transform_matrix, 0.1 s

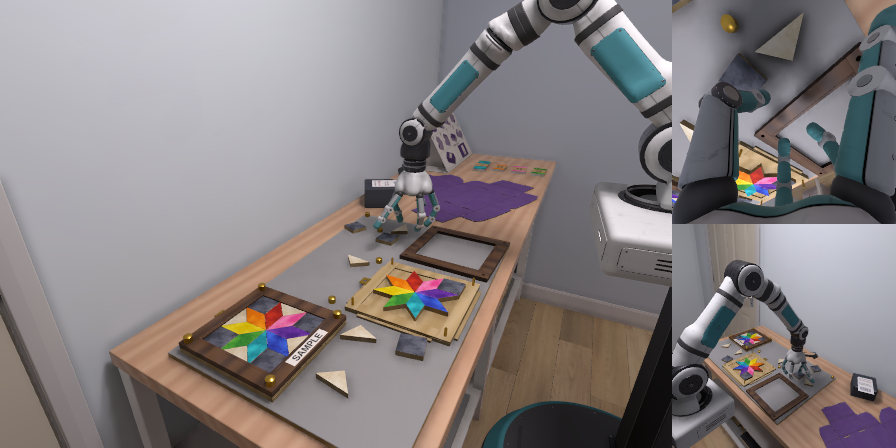R 580 -57 82, -1 1 -100, -96 29 1, 62, tips 0 -39 147, 111 -36 131, 23 32 147, -23 32 147, -113 -37 129. Base. Camera 296 937 520, 43 -81 -40, -89 -46 -3
matrix: -0.289 -0.957 -0.009 0.580 -0.957 0.289 0.008 -0.057 -0.005 0.011 -1.000 0.082; gripper: 0.062; thumb: 0.000 -0.039 0.147; index: 0.111 -0.036 0.131; middle: 0.023 0.032 0.147; ring: -0.023 0.032 0.147; little: -0.113 -0.037 0.129
base: 0.000 0.000 0.000

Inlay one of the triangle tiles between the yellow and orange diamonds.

matrix: -0.347 -0.938 -0.002 0.613 -0.938 0.347 0.003 -0.100 -0.002 0.003 -1.000 0.074; index: 0.113 -0.037 0.129; ring: -0.022 0.031 0.147; little: -0.112 -0.036 0.130
